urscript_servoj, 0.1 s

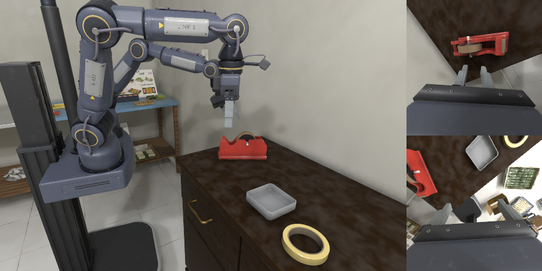R joints 20 15 5 72 -21 88 11, 445 -424 266, 0 0 -100, -43 -90 0, 110. L joints -46 61 -18 55 -5 53 95, 600 -162 163, 37 -19 -91, -76 50 -42, 30. Torso joints 516. Base. Camera 171 -972 457, 31 87 -38, 94 -34 0
servoj([0.3451, 0.2602, 0.0846, 1.2609, -0.3591, 1.5299, 0.1840]) # right
rq_move(0) # right
servoj([-0.7992, 1.0633, -0.3100, 0.9517, -0.0944, 0.9266, 1.6532]) # left
rq_move(184) # left
set_torso([0.516])
set_base([0.000, 0.000, 0.0000])

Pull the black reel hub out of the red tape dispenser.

servoj([0.3218, 0.2896, 0.0837, 1.2120, -0.3705, 1.5542, 0.2325]) # right
servoj([-0.7930, 1.1503, -0.3518, 0.8430, -0.0782, 0.9029, 1.7767]) # left
set_base([0.000, 0.000, -0.0001])
